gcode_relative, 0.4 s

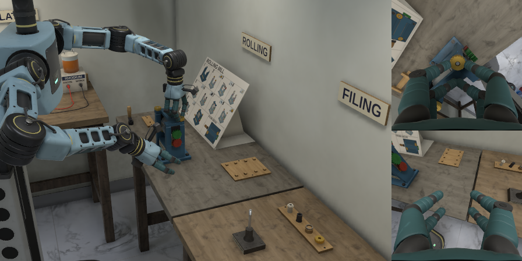R 461 -218 977, 66 38 -64, 50 -87 0, 47, tips 19 -31 131, 19 32 131, -19 31 131, -19 -31 131. L 517 121 984, 0 1 -100, -52 -85 -1, 20, tips 19 19 129, 19 -17 129, -19 -5 125, -19 5 125. Base. Camera 386 -1447 1681, 12 89 -44, 99 -13 0

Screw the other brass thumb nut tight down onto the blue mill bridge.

T1 G91 G1 X0.0 Y0.0 Z0.0 A0.0 B0.0 C0.0 S46.8
T2 G91 G1 X3.3 Y2.6 Z-0.1 A0.1 B0.1 C-14.7 S4.6
